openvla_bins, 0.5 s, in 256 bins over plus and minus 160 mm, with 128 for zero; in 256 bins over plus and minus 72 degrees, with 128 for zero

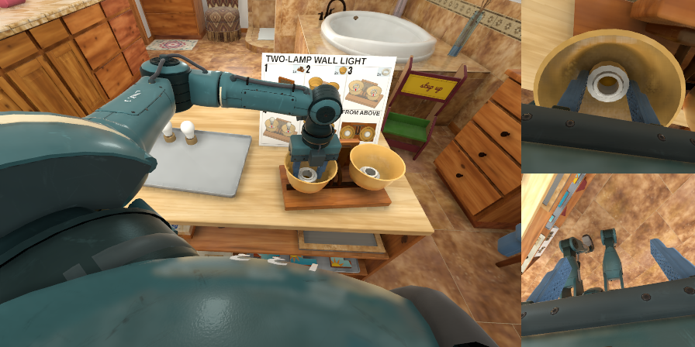R 333 108 212, 0 66 75, 79 46 -40, 110. L 127 1 567, 1 65 76, 100 -3 2, 53. Base. Head 38 49. Camera 515, 0 -66 -75

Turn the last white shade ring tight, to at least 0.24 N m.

128 128 128 128 128 128 255 128 128 128 128 196 207 112 128 128 128 128 128
